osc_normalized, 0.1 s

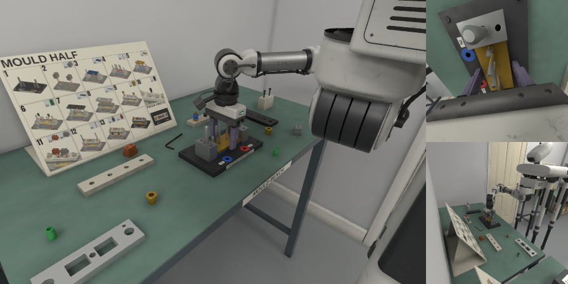R 576 -89 38, 0 0 -100, 100 4 0, 64. Base. Camera 138 403 418, 60 -62 -51, -70 -71 4

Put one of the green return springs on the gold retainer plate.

[-0.001, 0.013, 0.078, 0.000, 0.000, 0.000, -0.17, 0.000, 0.000, 0.000]
